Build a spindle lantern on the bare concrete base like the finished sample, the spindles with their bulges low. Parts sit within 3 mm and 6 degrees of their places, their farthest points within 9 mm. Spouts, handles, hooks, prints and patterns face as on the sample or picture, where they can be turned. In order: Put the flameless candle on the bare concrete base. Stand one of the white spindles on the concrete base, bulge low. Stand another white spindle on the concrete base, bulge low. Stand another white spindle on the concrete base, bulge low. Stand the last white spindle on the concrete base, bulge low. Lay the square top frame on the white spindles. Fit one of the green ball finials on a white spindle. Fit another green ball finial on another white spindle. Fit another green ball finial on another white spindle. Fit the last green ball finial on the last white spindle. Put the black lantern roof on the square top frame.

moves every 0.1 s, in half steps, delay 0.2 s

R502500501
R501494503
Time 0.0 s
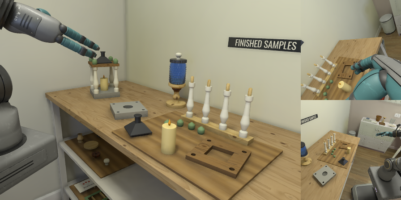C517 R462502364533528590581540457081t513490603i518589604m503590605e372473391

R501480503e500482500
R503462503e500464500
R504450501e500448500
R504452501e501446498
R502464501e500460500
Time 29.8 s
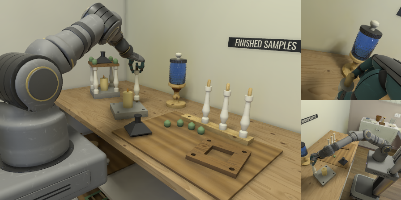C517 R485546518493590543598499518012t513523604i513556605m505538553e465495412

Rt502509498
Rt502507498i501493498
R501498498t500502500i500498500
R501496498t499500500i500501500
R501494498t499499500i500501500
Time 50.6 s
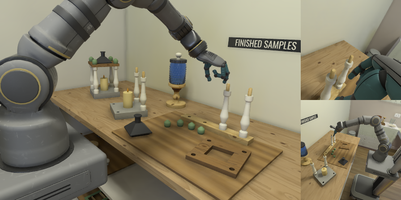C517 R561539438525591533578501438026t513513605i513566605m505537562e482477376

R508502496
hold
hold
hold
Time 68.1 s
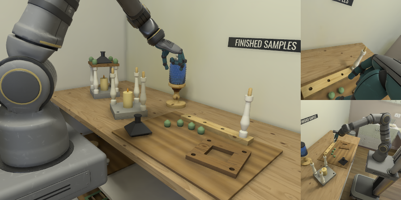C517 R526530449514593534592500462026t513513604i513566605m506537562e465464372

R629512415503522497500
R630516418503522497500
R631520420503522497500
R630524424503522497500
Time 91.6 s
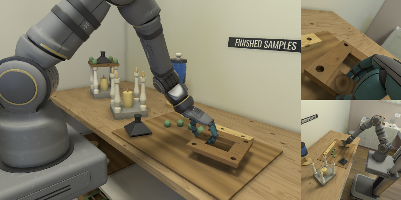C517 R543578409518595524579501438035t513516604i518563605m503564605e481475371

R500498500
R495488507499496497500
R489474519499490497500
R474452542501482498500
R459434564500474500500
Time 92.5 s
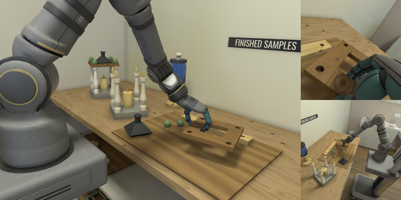C517 R536567419516595527587500450035t513516604i518563605m503563605e473468371

R429414602500462500500
R427412601500462500500
R425412600500464500500
R422412597501464498500
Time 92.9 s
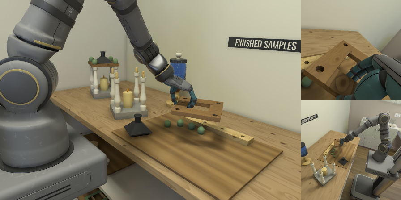C517 R525554435511595530595499469035t513516604i518563605m503563605e464464371

R418416596501466498500
R414420596500466500500
R409426597498468499500e492498510
R405434597498470499500
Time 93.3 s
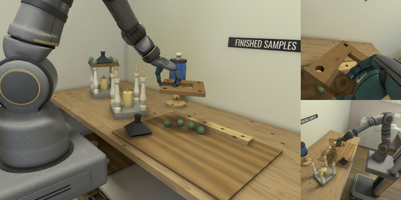C517 R512541450505595531599499487035t513516604i518563605m503563605e458462371

R400446598498472499500
R396456596500472500500
R392470597500474500500
R389482598498474499500
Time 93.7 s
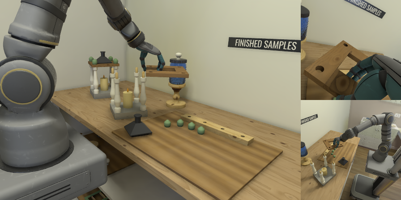C517 R497531465501595531600498503035t513516604i518563605m503563605e459463375

R389494600498474499500
R389506600498476499500
R394518597499476497500
R403528590499478497500
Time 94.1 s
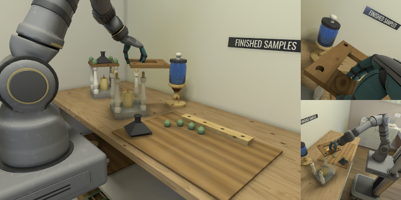C517 R480529480497596529599498517035t513516604i518563605m503563605e462467385

R423530572499482497500
R445526550500488500500
R469516527
R487508512502496501500
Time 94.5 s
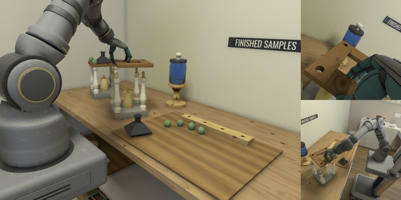C517 R465533493494596527596498528035t513516604i518563605m503563605e461474396

hold
hold
hold
R501504498
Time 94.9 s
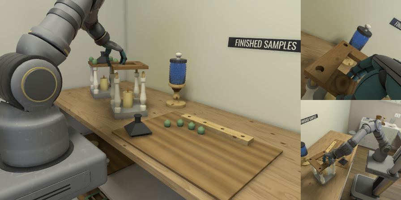C517 R462534496493596528595498530035t513516604i518563605m503563605e461475398

R501512498501500498500
R501518498
R501524496
R503528497
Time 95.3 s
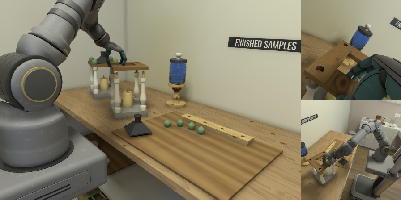C517 R462536496494596528595497530035t513516604i518563605m503563605e461476398

R503532497
R503534499
R501534498
R501526498
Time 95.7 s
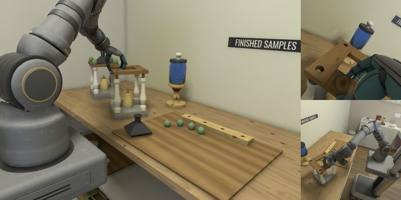C517 R462541496494596528595497530035t513516604i518563605m503563605e461477399

hold
hold
hold
hold
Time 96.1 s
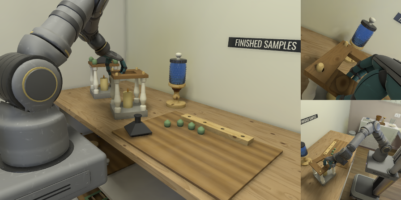C517 R462544496494596528595497530035t513516604i518563605m503563605e462478400

Rt500514497i499489498m501494498
Rt500505500i500496500m500498500
Rt500499500i500501500m500501500
Rt500499500i500502500m500502500
Rt500499500i500502500m500502500
Rt500498500i500502500m500503500
Rt500494500i500505500m500505500
Rt500490500i500509500m500509500
Rt500492500
hold
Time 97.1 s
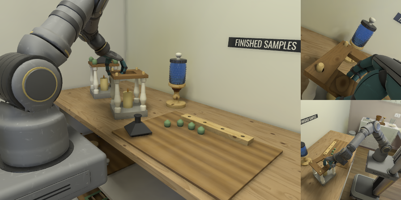C517 R462544496494596528595497530045t512511604i517568605m503568605e462477400

hold
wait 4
R503492499
R503484497
R503468492
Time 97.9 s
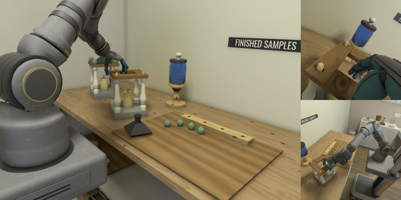C517 R462544496494596528595497530058t512504604i517574605m503575605e462477400

R504456489
R505454487
R506460489
R503474492
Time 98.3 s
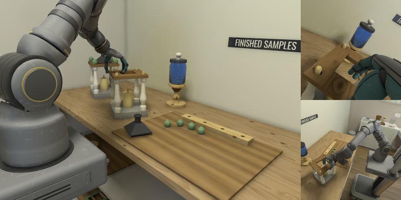C517 R462540495494596528595497530058t512504604i517574605m503575605e461475398

hold
hold
hold
R503498499
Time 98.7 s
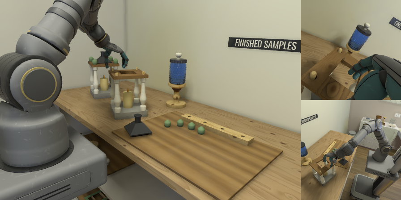C517 R462536494494596528595497530058t512504604i517574605m503575605e461474396

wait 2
Rt501498500i500503500m500496499
Rt500494500i498507500m500482492
Rt500489500i496512499m501465474
Rt500487499i496512498m502467462
Rm502480466
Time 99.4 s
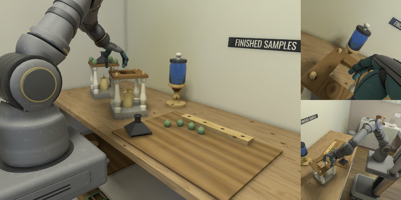C517 R463535494494596528595497530058t513501604i517579606m503564601e461474396

Rm501494480
hold
hold
R511492487502506501500t500502501i499492502m500500499
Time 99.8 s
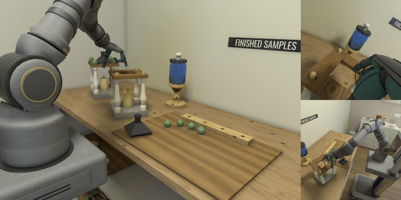C517 R463535494494596528595497530060t513490603i513589604m505537564e461474396

R523484472502510501500t500508501i499486502
R545476446504520501500t500511501i500484501
R568472425504528501500t500512501i500488500
R589484409503536503500i500491499
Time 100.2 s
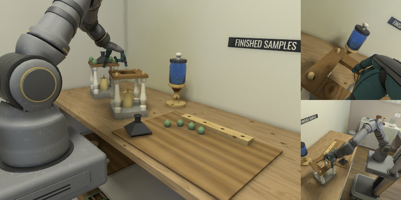C517 R464534492495596529596497527053t513493604i512579606m505537563e461472394

R604502404503540503500t500506499i500495500
R610526404504542501500t500503498
R611546407506542502500t500506499
R608562408506542500500t501500500i500496500
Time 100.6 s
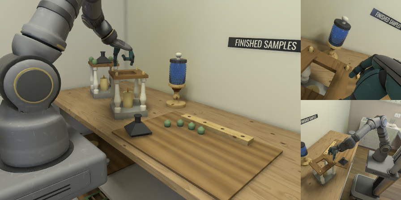C517 R478532479499595532600498509035t513505605i513568605m505537562e460466384

R607574411506542500500t501507500i501490499m500500498
R601586416506540500500t500503500i500501500m500500499
R595594420506540500500t500508500i501496500
R587604425508540501500t499501500i499506501m500500501
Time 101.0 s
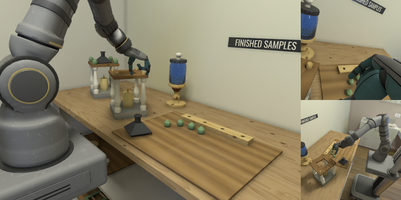C517 R495542466506594534599498487028t513509605i513562605m505537562e462465380

R581612432509540499500i500503500
R569618445509540499500
R558618459508538496500e561560542
R541600477505530498500e553558541
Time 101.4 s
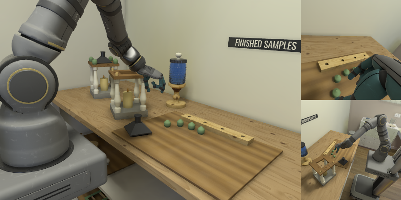C517 R509558455513592536594500466027t513512605i513567606m505537562e469470383

R528576489505522498500
R517546495
hold
hold
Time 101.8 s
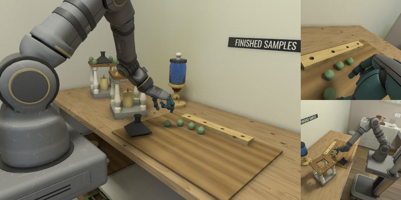C517 R515573451520591537588500452028t513511605i513567605m505537562e476478389

hold
R500500500
hold
hold
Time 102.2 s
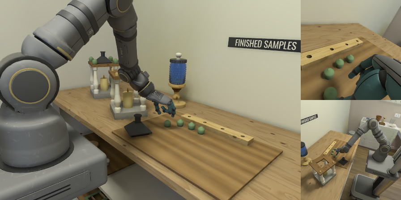C517 R516575451521591537587500450028t513511605i513567605m505537562e476478389

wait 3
R500500500
hold
hold
R502512505
R507528511
R512550519
R515562523
R513558522
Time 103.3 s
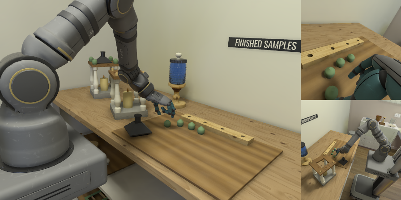C517 R516577452521591537587500450028t513511605i513567605m505537562e477481391

R511546517
hold
hold
R502504501
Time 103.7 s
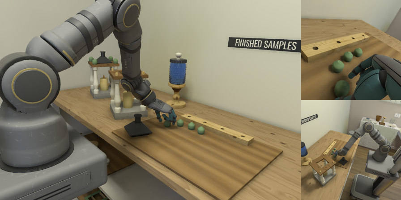C517 R518586456521591537587500450028t513511605i513567605m505537562e480488396

hold
hold
hold
Rt500503500i500497500
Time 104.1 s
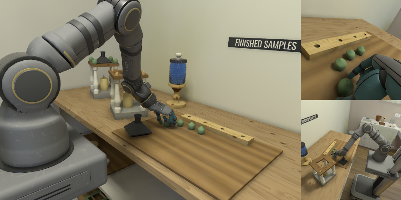C517 R518587456521591537587500451028t513511605i513567605m505537562e480488396

Rt500509500i500492500
Rt500512500i500488500
Rt500509500i500491500
Rt500504499i500496499
Rt501508498i501493498m500500497
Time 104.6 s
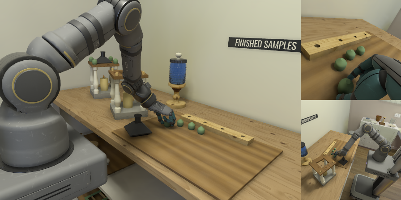C517 R518587456521591537587500451014t513521605i513558605m505537562e480488396

Rt501511497i501490497
R502492501
R502482501m500500497
R500466500i501490498
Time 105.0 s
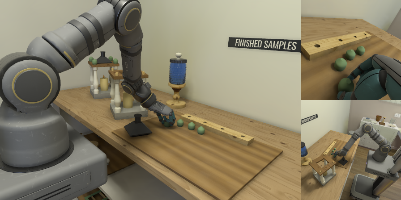C517 R518587456521591537587500451012t513522604i513557605m505537559e480488396

R501452498t500509498m500500497
R501448498m500500497
R501452498
R501468498
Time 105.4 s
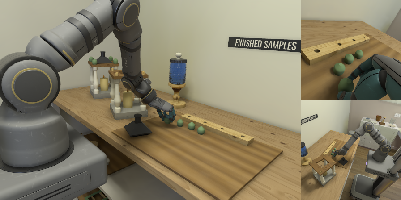C517 R518581456521590537587500451012t513522604i513557605m505537556e479485394

R500482500498500499500m500500498
hold
hold
hold
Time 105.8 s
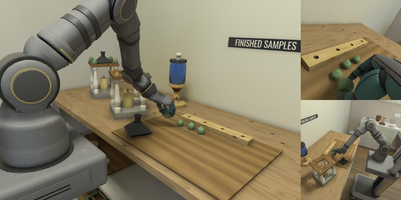C517 R518577456521591537587500451012t513522604i513557605m505537554e478482393

R500484504500498500500m500501499
R498466512500494500500
R492432527500486500500
R487404542500480500500
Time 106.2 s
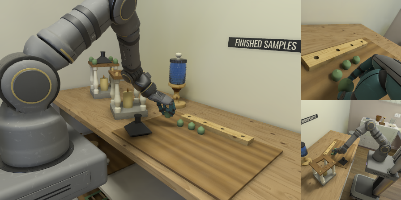C517 R518575457521591536587500451013t513522604i513557605m505538553e477482392

R483382558500474500500
R480372567499470502500
R479370575499468502500
R477372581500466500500
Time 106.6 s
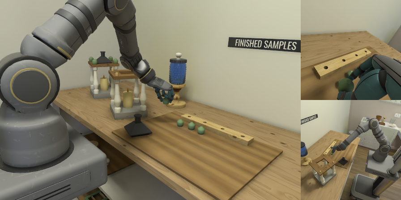C517 R515559465516591538592500462013t513522604i513557605m505538553e473476389

R469380589500466500500
R460392598500464500500
R446412606500464500500
R435430614502464501500
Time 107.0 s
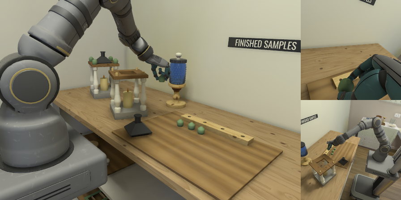C517 R511541478509591540598500479013t513522604i513557605m505538553e470474388

R423450617503464499500
R416468618503462499500
R413486615503462499500
R418502608503464499500
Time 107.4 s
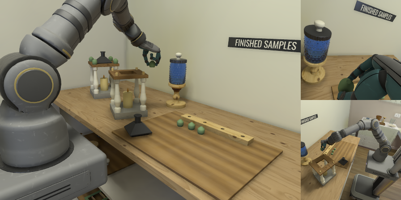C517 R499531496501591541600500498013t513522604i513557605m505538553e469479396

R433512588503472499500
R453514564503480499500
R474510537502488501500
hold
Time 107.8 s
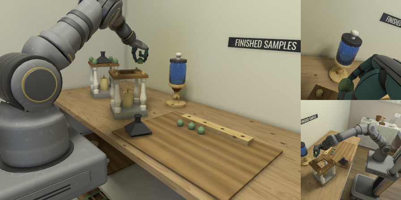C517 R487532510495591542599499515013t513522604i513557605m505538553e466486406

hold
hold
hold
hold
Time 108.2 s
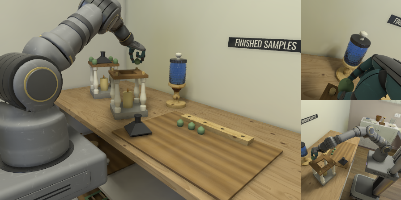C517 R485533513493591542598499518013t513522604i513557605m505538553e465488407

hold
hold
R503498497
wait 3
R498502510501500498500
R496508522
R494514528
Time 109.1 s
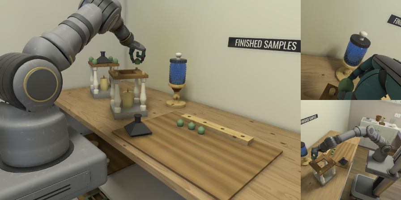C517 R486533513493591542598499518013t513522604i513557605m505538553e465488408

R497518526t499509498
R498516518503500499500
R499512508
R501512503
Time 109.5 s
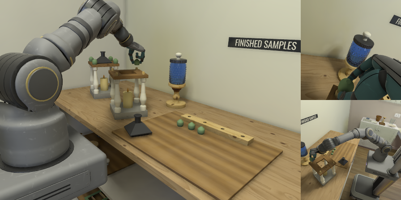C517 R485535517494591542598499517013t512522604i513557605m505538553e463493412

R503512499
R503512499
R501510498
R501506498
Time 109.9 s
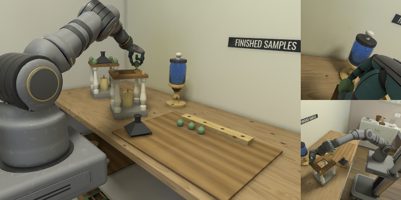C517 R485537518494590543598498517013t511522604i513557605m505538553e463493412

hold
hold
hold
Rt501505499i501495499
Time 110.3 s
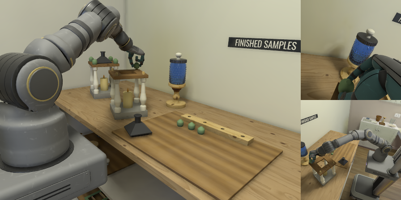C517 R485538518494590543598498517013t511522604i513557605m505538553e463493412

R503496499t499500500i500499500
R503494499t500499500i500501500
R503490499t500498500i500502500
R501484498t500498500i500502500
R501476498i500502500
R501470498i500501500
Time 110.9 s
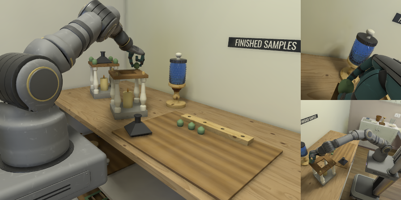C517 R485538518494590543598498517016t511520604i513558605m505538553e463493412

R501466498t501499500m500499504
R501472498i500501500m500500505
Rm500500505
Rm500500505
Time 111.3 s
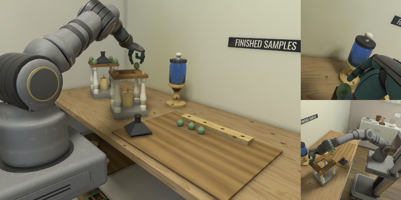C517 R485533518494590543598498517017t511518604i513560605m505537554e462492412

Rt501500500m500500504
Rm500499503
Rm500500503
Rt500503500i500497500
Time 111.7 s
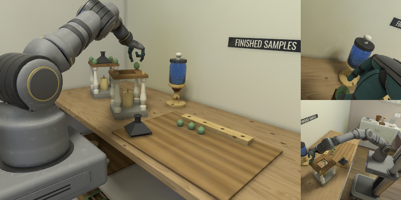C517 R485532518494590543598498517018t513518604i513561605m505537561e462492412

R503502497499498502500t500505500i500495500
R505504498499498504500
R505506498t500505500i500495500
Rt500504500i500495500
R503506499499500502500t500504500i500495500
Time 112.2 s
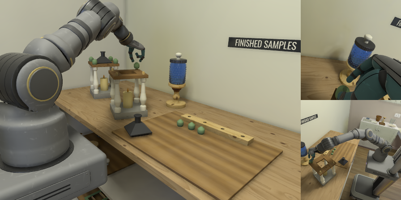C517 R485533518493590542598499518011t513523604i513556605m505537562e463493412

R503508499t500501500i500498500
R503512499t500505499i501494499m500500498
R501516498t500501500i500499500m500499500
R501518496t500504499i501495499m500500499
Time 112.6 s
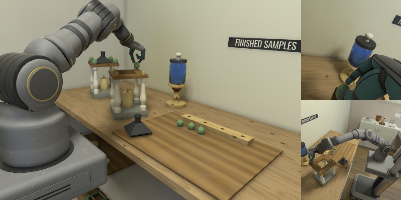C517 R485534518492590542598500518006t513526604i513551605m505537562e463493412

R501522498t500505499i501495499m500500497
R503526499i501493498m500500497
R502526501m500500497
R502526501i501495498m500500497
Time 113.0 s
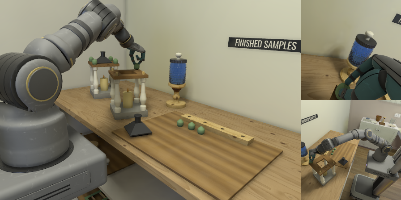C517 R485536517492590542598500518004t514527604i514550605m505537560e463493412

R500526500t499503499i500497499
R500526500i500498499
Rt498505499i500496499
R499512502t498506498i501494498m500500499
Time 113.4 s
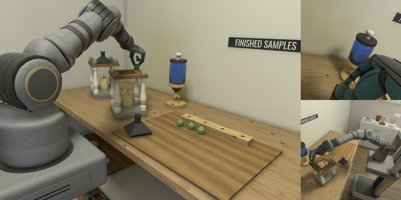C517 R485537517492590543598500518005t515526604i514551605m506537557e464493412

R501502503m500500498
R501496503
R499492502
R500492500
hold
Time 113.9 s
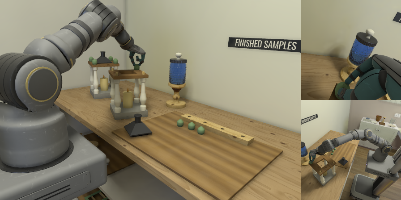C517 R485537517492590542598500518005t515526604i514551605m506537555e464493412

hold
Rt501503500i500497500
Rt501500500i499500500
Rm500500501
